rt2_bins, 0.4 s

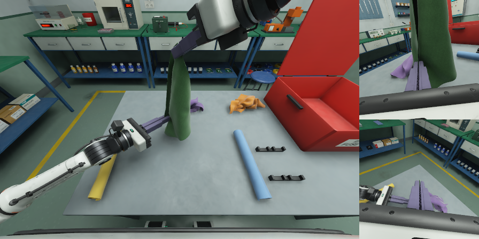R 484 3 1187, 58 58 -57, 70 -71 1, 2. L 495 59 920, 69 -70 -17, -71 -70 1, 2. Base. Head 0 48. Camera 149 0 1299, 67 0 -74, 0 -100 0

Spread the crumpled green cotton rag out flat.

0 124 125 126 128 131 141 255 124 146 141 145 133 108 255 128 128 128 128 128
